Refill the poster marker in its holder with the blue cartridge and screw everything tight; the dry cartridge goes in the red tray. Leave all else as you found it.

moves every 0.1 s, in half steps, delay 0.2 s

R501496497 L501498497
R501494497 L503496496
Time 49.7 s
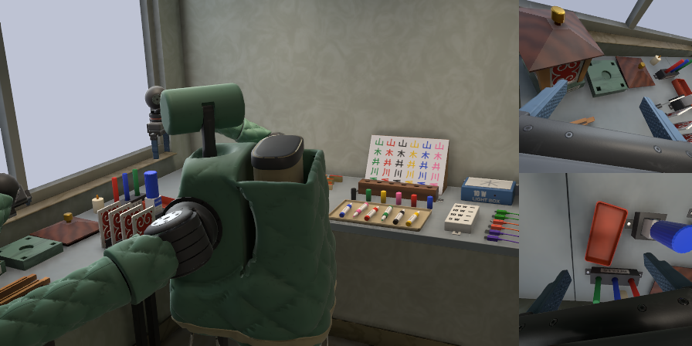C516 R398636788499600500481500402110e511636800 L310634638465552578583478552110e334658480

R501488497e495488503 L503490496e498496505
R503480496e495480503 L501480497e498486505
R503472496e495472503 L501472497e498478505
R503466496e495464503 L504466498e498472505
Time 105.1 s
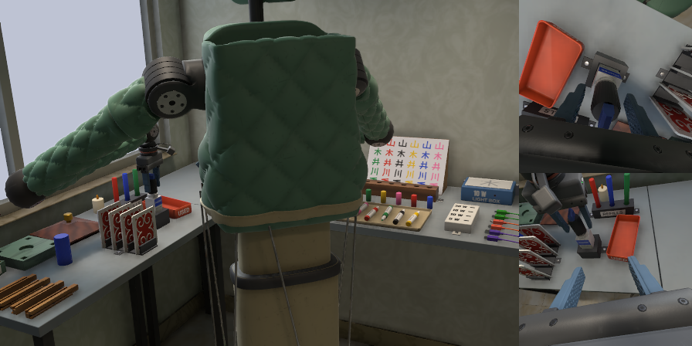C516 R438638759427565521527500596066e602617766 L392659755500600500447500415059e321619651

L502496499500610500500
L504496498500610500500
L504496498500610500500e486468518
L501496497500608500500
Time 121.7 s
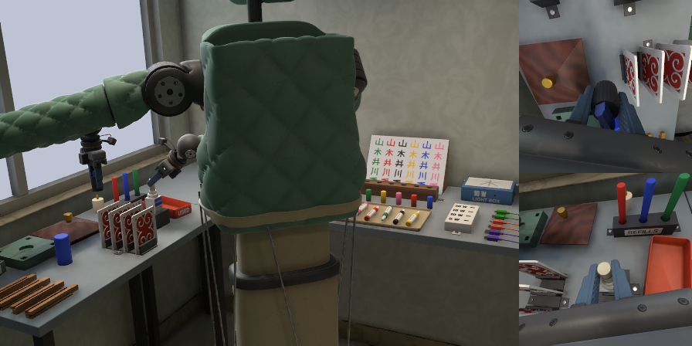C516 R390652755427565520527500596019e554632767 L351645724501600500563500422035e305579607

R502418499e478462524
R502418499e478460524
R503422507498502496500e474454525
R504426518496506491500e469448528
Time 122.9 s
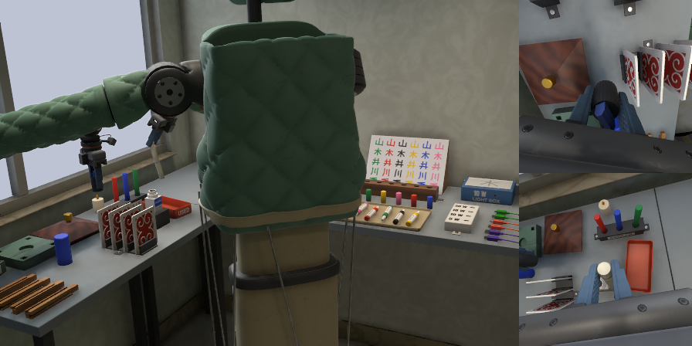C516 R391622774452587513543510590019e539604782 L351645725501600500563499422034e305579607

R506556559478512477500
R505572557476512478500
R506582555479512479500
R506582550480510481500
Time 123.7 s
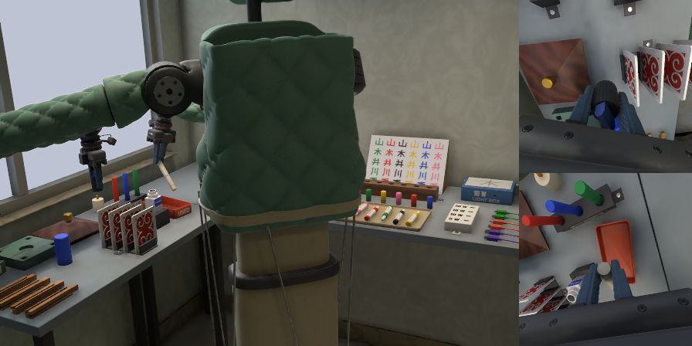C516 R392648796480598491560520578019e528606779 L351645725501600500563499422034e305578607

R504510503499500498500
hold
hold
hold
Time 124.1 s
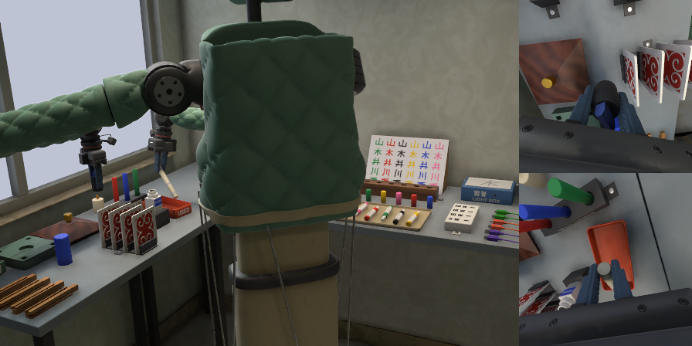C516 R392656798483598487562520576019e525608778 L351645724501600500563500422034e305578607

hold
R510500493
R516508486
R519526484500502500500
R516542488
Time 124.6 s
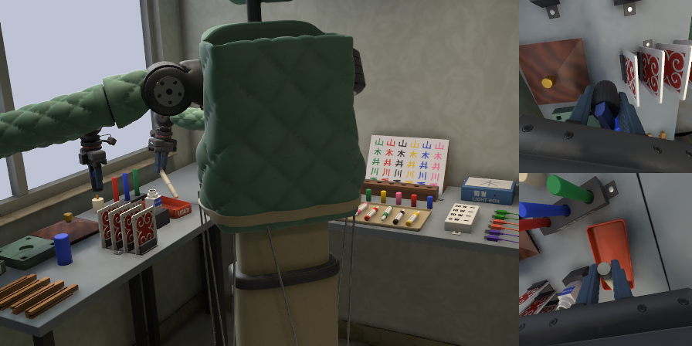C516 R393656797483598488562520576019e527609777 L351645724501600500563499422034e305578607

R511552490
R503552496
R496548500
R488538503
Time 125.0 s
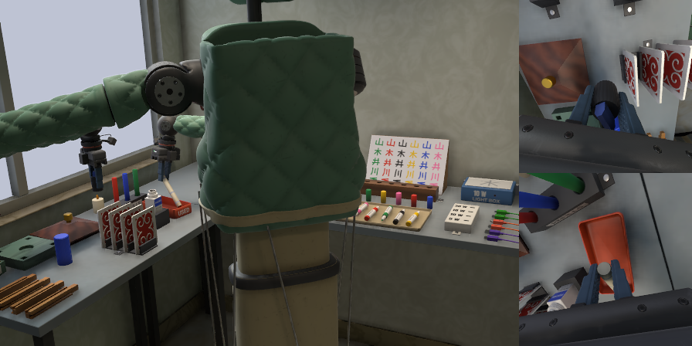C516 R395667796483598488562520576019e529614775 L351645724501600500563500422034e305578607

R481532507
R478532510
R477534508
R481532507
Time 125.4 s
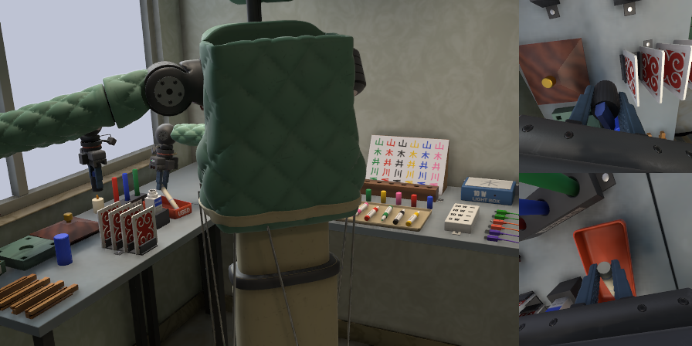C516 R391675797484598487562520575019e523617773 L351645724501600500563500422034e305578607

R485532505
R486530502
R489526501
R493524499
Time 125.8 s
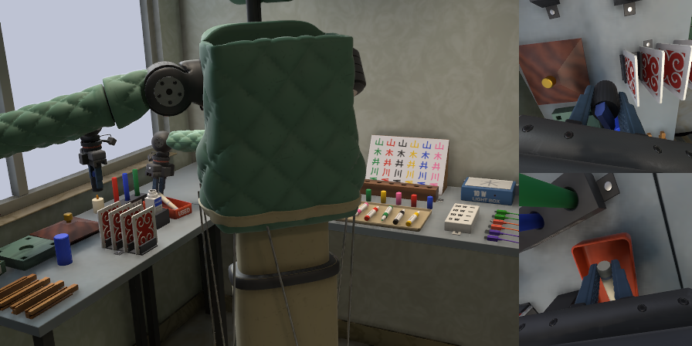C516 R387683799484598487562520575019e518618770 L351645724501600500563499422034e305579607

R495522498
R493522499
R496516500
R497514499501500502510
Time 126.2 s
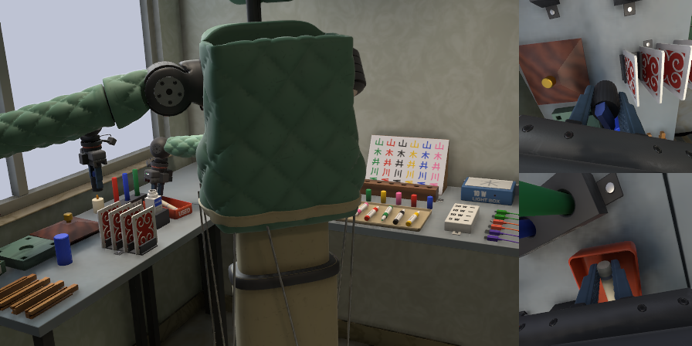C516 R385688799484598487563520575019e515620768 L351645724501600500563500422034e305579607

R500508500501500502509
hold
hold
hold
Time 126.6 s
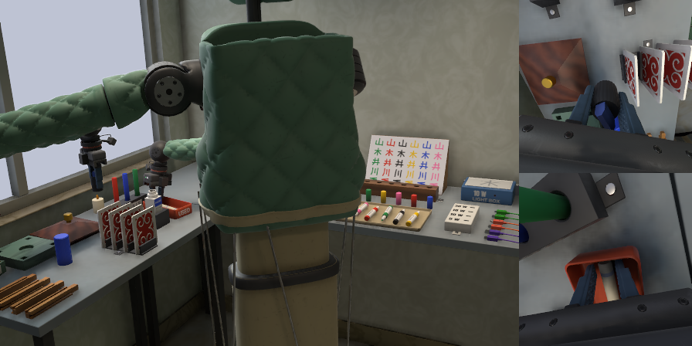C516 R384691799483598487562520575028e514621767 L351645724501600500563499422034e305579607

hold
R501484497
R501470497
R502446499
R504424500500500500505
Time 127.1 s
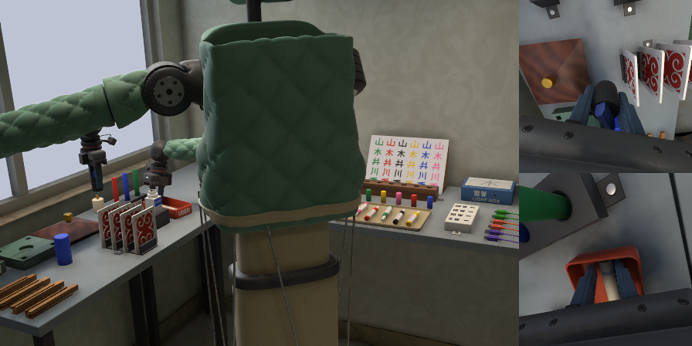C516 R384689799483598487562520576028e514620768 L351645724501600500563500422034e305579607

R502402499504500503500
R498392496506500504512
R491388495510498507500e496454524
R487394495513498509500
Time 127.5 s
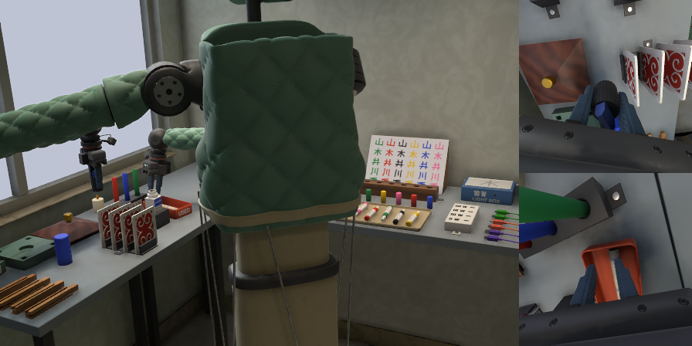C516 R384673799482598489562520576040e517614772 L351645724501600500563499422034e305578607

R479414492520498515500
R470434488525496519500
R465452486528496522500
R463464486529496524500
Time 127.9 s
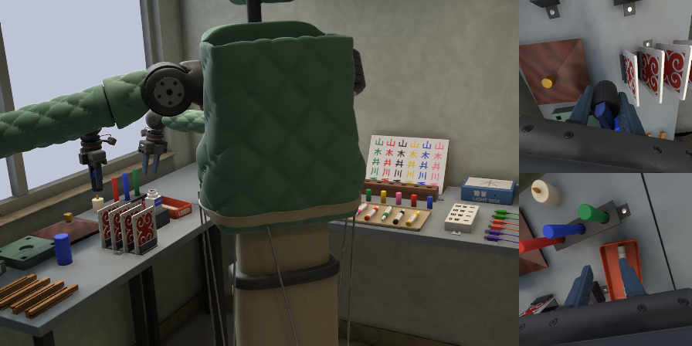C516 R380653798474596501559515579040e520607777 L351645724501600500563499422034e305579607

R462476485530494526500
R465484486530494526500
R466494485529492524500
R466498485527492525500
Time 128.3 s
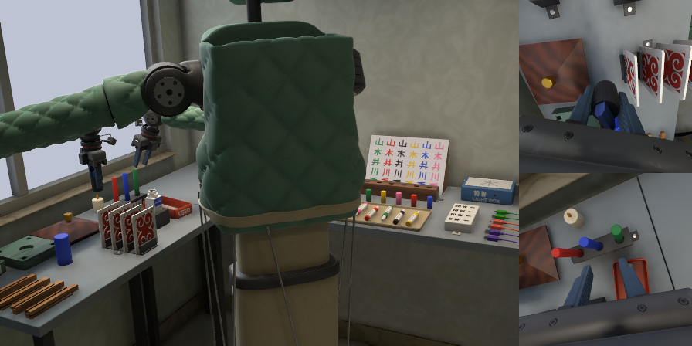C516 R371647795457588519554508584040e522608777 L351645724501600500563500422034e305579607

R473504489521494521500
R482510489515496513500
R490506493508498507500
hold
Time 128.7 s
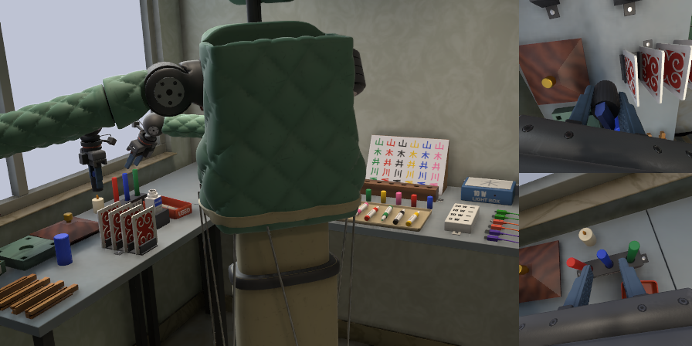C516 R365647793443576531549501587040e523613775 L351645724501600500563500422034e305579607

hold
hold
hold
R500504500
R495512503
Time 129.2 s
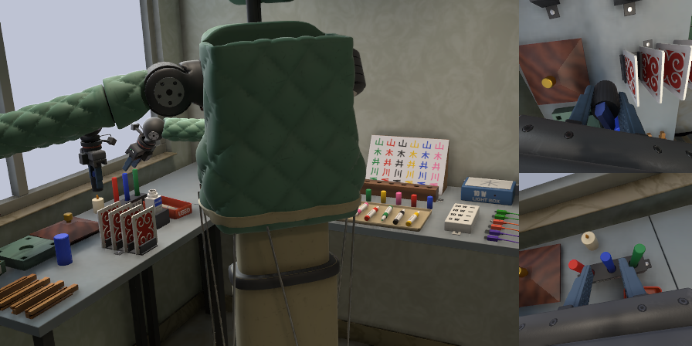C516 R363648792442574533549500587040e523614774 L351645724501600500563500422034e305579607

R486522507
R480530509
R478534510
R482530508
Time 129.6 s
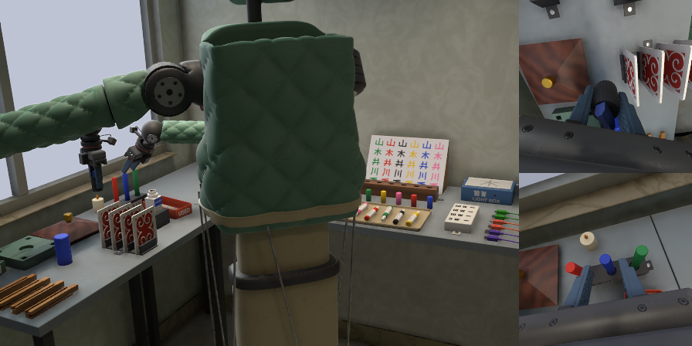C516 R361652794442574533549500587040e521614773 L351645724501600500563500422034e305579607

R488520508
R493512503
R496504502
hold
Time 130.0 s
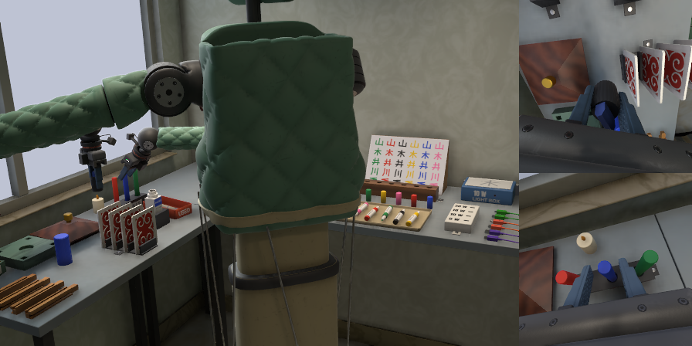C516 R357658796442575532549500587040e517616771 L351645724501600500563499422034e305579607

hold
R503496496500500500475
hold
hold
hold
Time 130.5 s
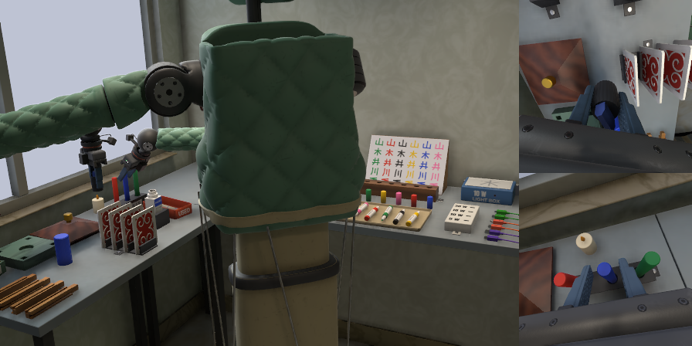C516 R357659796442575532549500587034e516616771 L351645724501600500563500422034e305579607

R502494499
R502484499
R504472498
R504452498
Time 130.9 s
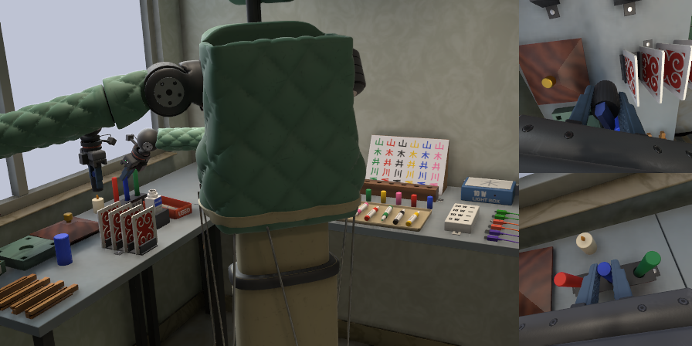C516 R356659796442575532549500587019e516616771 L351645724501600500563499422034e305579607

R504434498
R503420496e485470509
R503412496e483468510
R503404496
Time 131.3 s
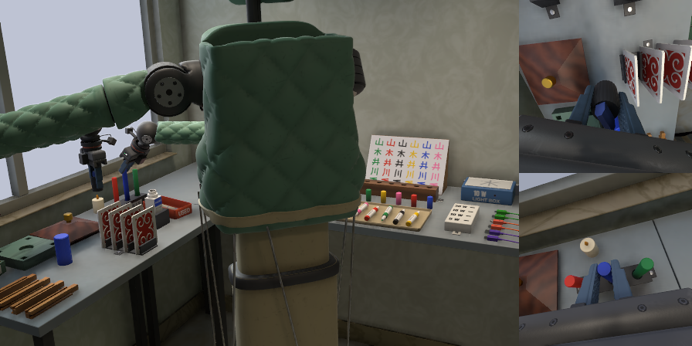C516 R357648796442574533549500587019e516610774 L351645724501600500563499422034e305579607

R507396492
R526410470500496500500
R547430445500490500500
R563464427500488500500
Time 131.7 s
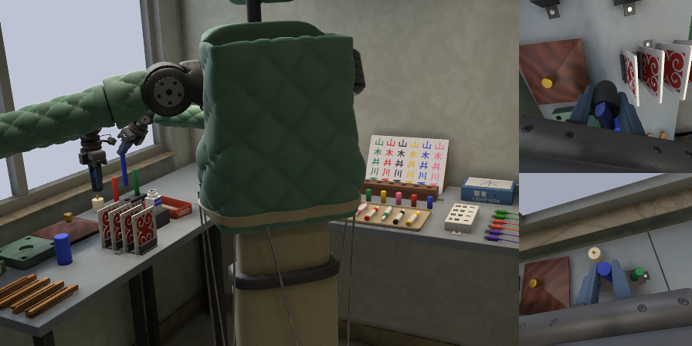C516 R357628795442574532549500587019e517602778 L351645724501600500563499422034e305579607

R570486419500486500500e548518504
R572498413500486500500
R572502413500484500500
R570502414500484500500
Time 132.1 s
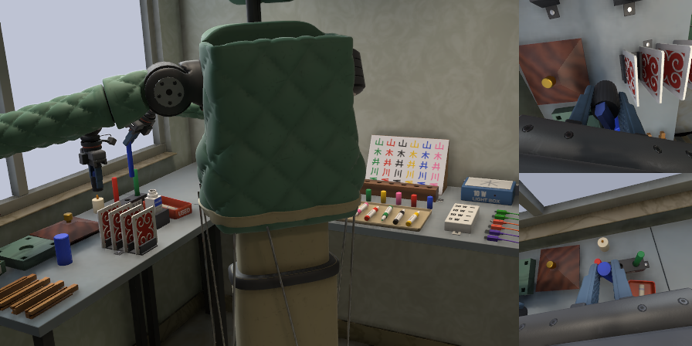C516 R370622780439574527541500591019e529604780 L351645724501600500563500422034e305579607

R570500414500486500500
R563500422500488500500e540520497
R554506435497488499500e531520495
R535514457
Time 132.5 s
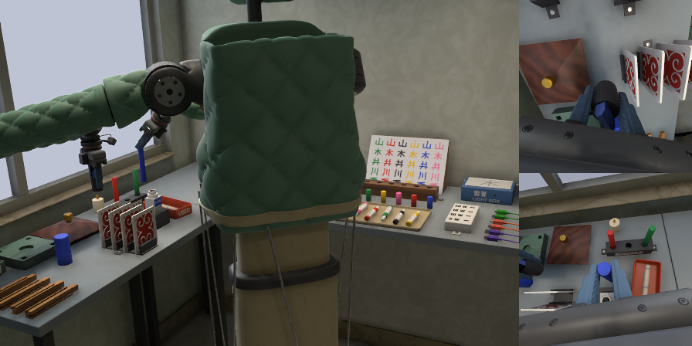C516 R384622762436574521531500595019e541606781 L351645724501600500563500422034e305579607

R516518482500496500500
hold
R504504498
R504498498
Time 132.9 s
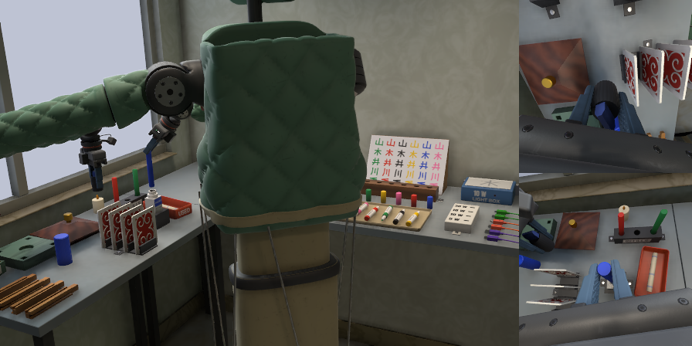C516 R390625755436574518527500596019e544609780 L351645724501600500563500422034e305579607

hold
hold
hold
R504500498
R503506496
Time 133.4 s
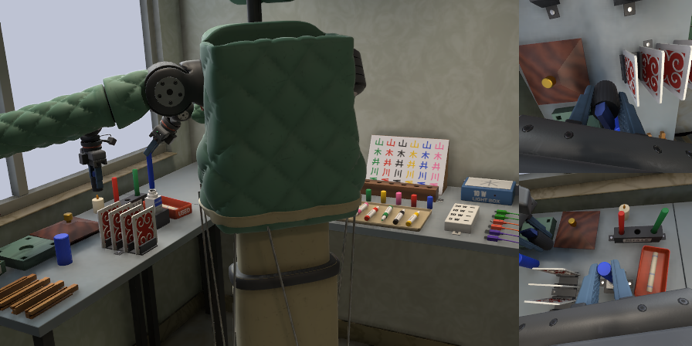C516 R390625755436574518527500596019e545609780 L351645724501600500563500422034e305579607

R503510496
R503510496
R504508498
R504506498
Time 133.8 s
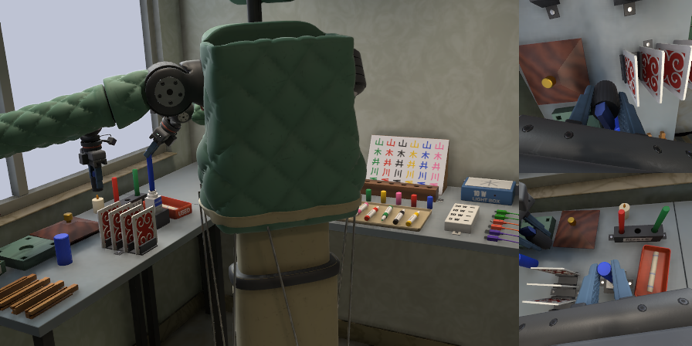C516 R390628755436574518527500596019e545610780 L351645724501600500563499422034e305579607

hold
hold
hold
R501508497
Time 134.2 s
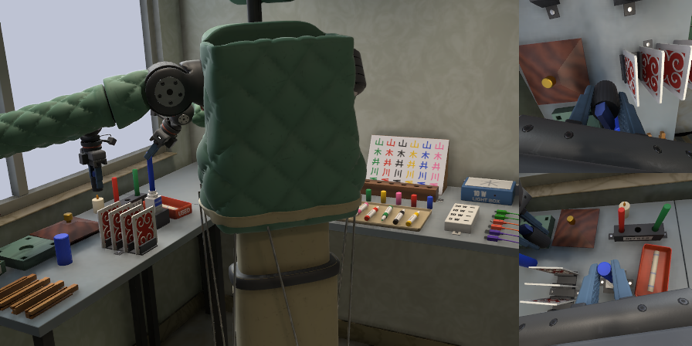C516 R391629755436574518527500596019e545611779 L351645724501600500563500422034e305579607

R501522497
R504540498
R504554500e503534483
R504564498
R503566496
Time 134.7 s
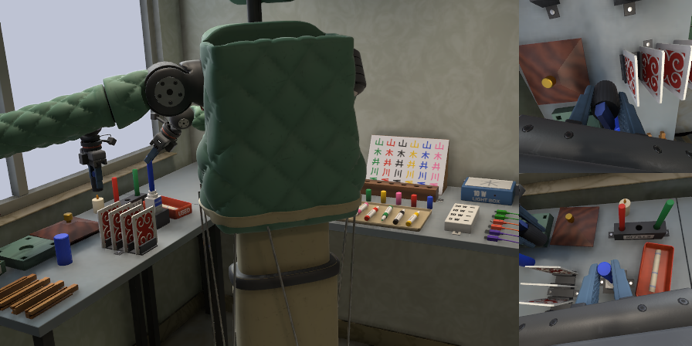C516 R390635755436574518527500596019e547615777 L351645724501600500563500422034e305579607

R502560499
R502560499
R504546498
R504532498
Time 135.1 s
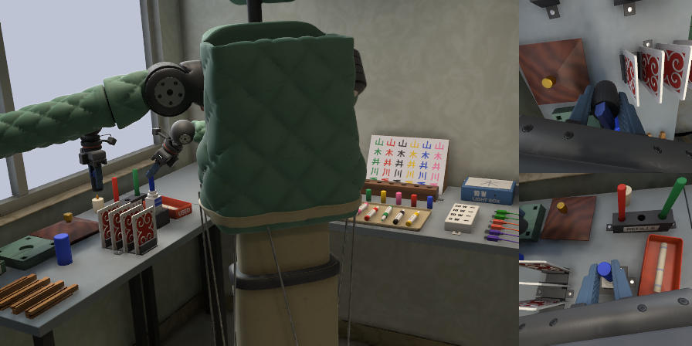C516 R390650755436574518526500596019e548622774 L351645724501600500563500422034e305579607

R504518498e495516489
R504514498500500500517e495514489
Re493506494
R502500499
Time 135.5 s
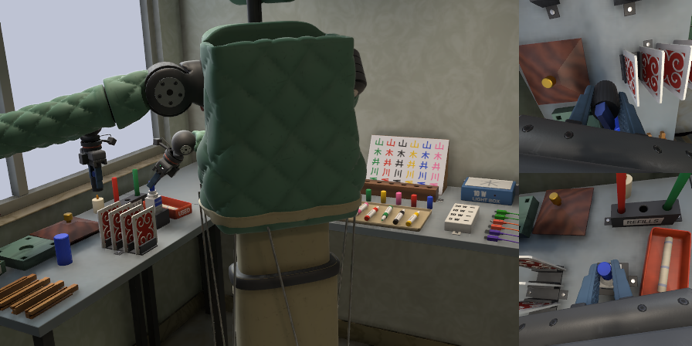C516 R390656755436574518526500596019e549624772 L351645724501600500563500422034e305579607

hold
hold
hold
hold
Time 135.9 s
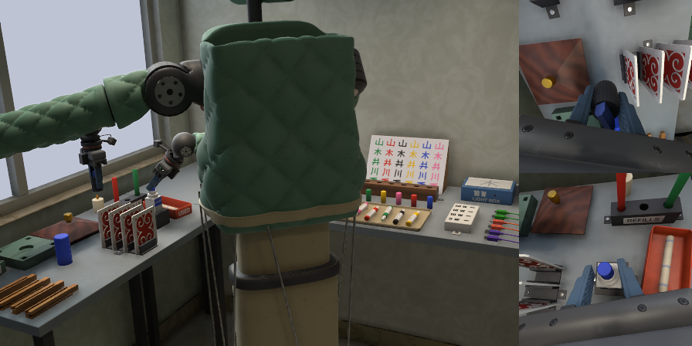C516 R390658755436574518526500596036e549625771 L351645724501600500563500422034e305579607

hold
hold
hold
hold
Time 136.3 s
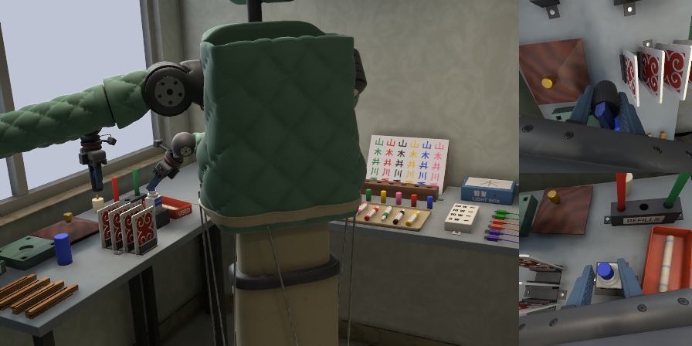C516 R390658755436574518526500596036e549625771 L351645724501600500563500422034e305579607

R509488496
R517478494
R530460493
R544448490501500502517
R566446495502500504500
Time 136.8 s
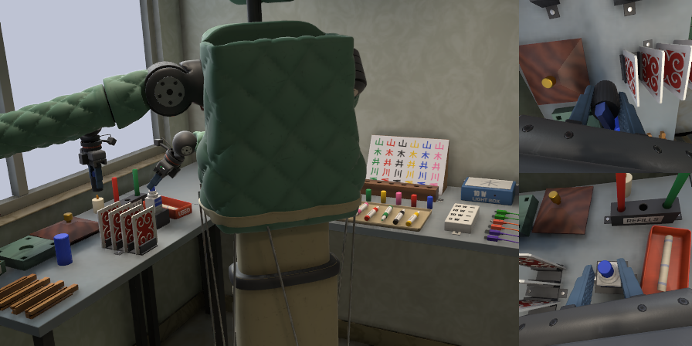C516 R392655754436574518526500596036e552623773 L351645724501600500563499422034e305579607

R586454504501500506536 L504496498
R600462511502500508500e598488498 L511496506
R603472513502500508520e606492490 L524496513501498502500
R602478514502500508500e609488487 L543498526501496502500
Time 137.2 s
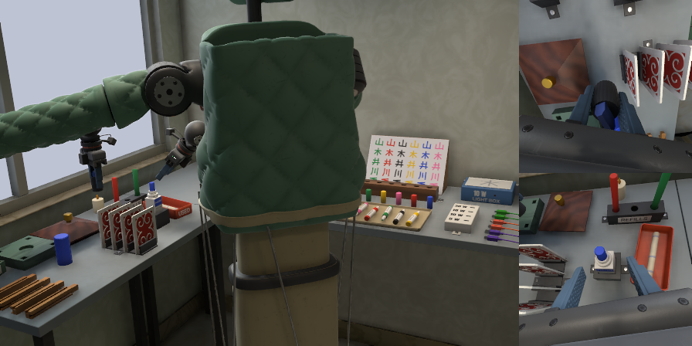C516 R405646754434573518527500596072e563620774 L351645725501600500563499422034e305579608

R600478515502500510514e611480483 L562500542500496500500
R588480514502500508500e597480481 L577500557500496500500
R574482512501500506504 L587500563500496500500
R552486507502500504500 L594500564500494500500
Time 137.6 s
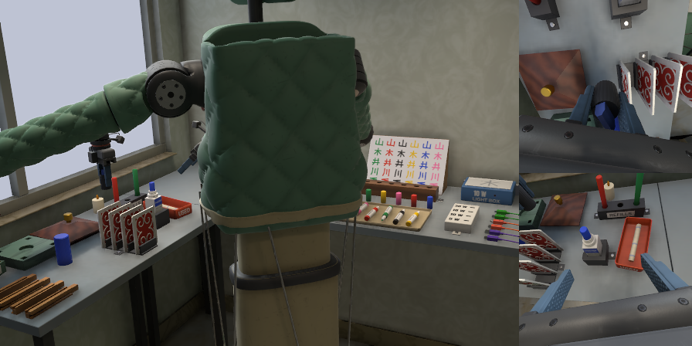C516 R428640758429567520527500596106e593616770 L361645732500600500565500424034e311603619

R532492503502500504500 L591498563
R515494500 L589498562500496500500
L582500557501494502500
L564504543
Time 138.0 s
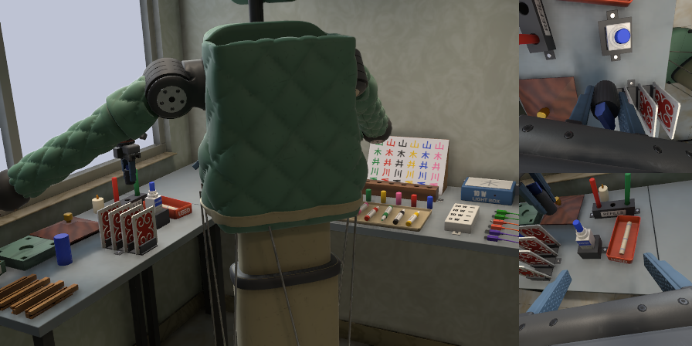C516 R438638760427565520527500596110e602614768 L380646746500600500567500426034e321623642

L543508526e528528551
R503498496 L523518511e515514522
L510526502
L501528497
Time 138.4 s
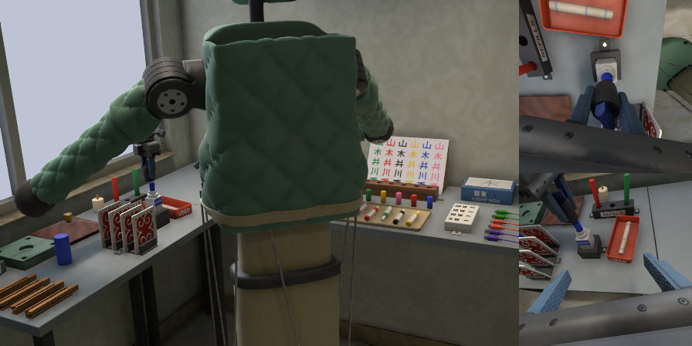C516 R438638760427565520527500596110e602614768 L391647754500600500569500428034e327630652

L501526497
hold
L504502498
hold
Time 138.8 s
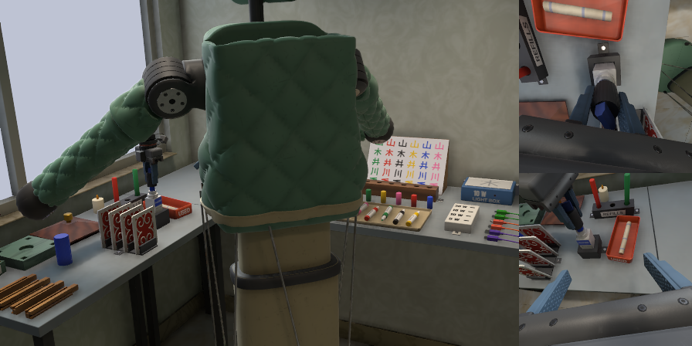C516 R438638759427565520527500596110e602614768 L392654754500600500569500428034e329631651

hold
L502500499
L500506500
L502512499
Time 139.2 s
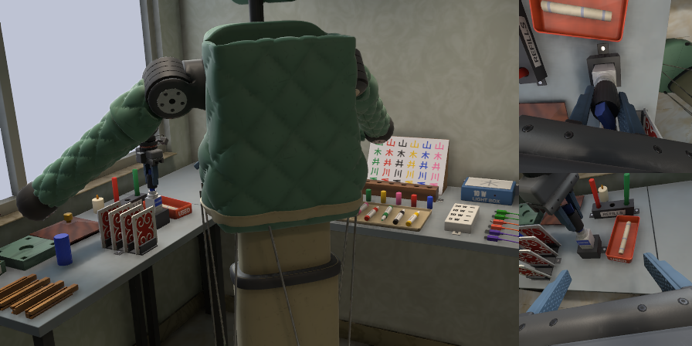C516 R438638760427565520527500596110e602614768 L392654754500600500569500428034e328631650

L502512499
L502512499500498500500
L504508498
L504504498
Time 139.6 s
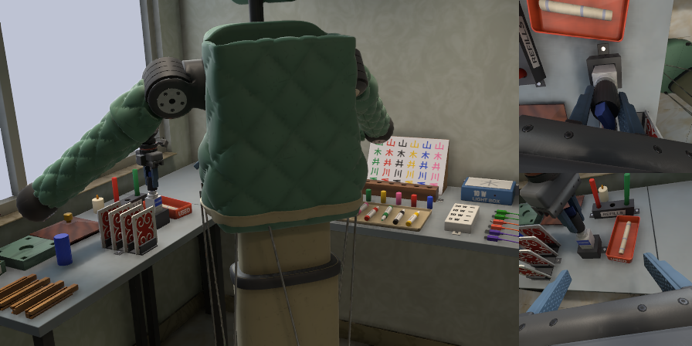C516 R438638760427565520527500596110e602614768 L392657755500600500569500428034e329632650

hold
hold
L501502497500516500500
L499502498500532500500
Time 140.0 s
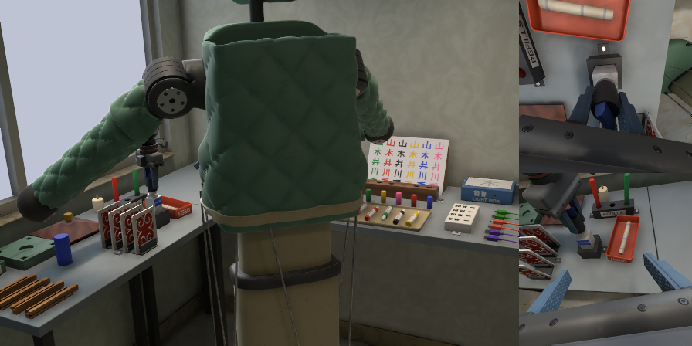C516 R438638759427565520527500596110e602614768 L392657755500600500569500428034e329632650

L501500502502538499500
L504494503502538499500
L507494501502538499500
L508496498502538499500
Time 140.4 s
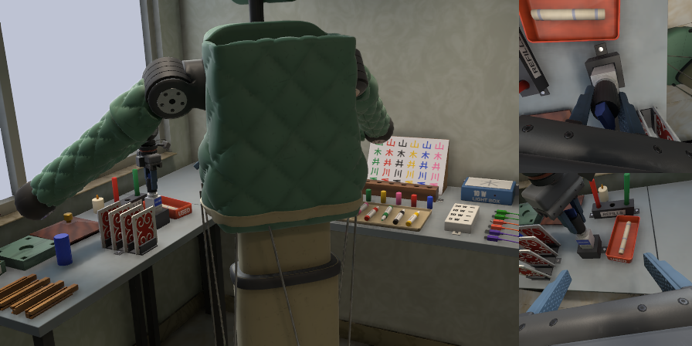C516 R438638760427565520527500596110e602614768 L391658755500600500555500417034e327630650

L509496496502538499500
L506494495502532499500
L504494494502508499500
L500496496499478498500e504504503
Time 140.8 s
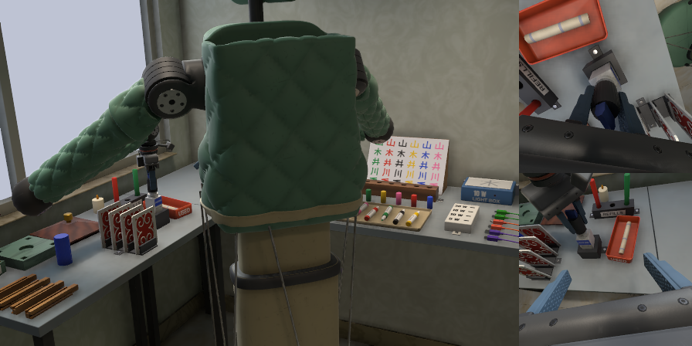C516 R438638760427565520527500596110e602614768 L392658755500600500527500404034e325627651

L498496496499464498500
L498496496499462498500
L499498498498462501500
L501498502498462501500
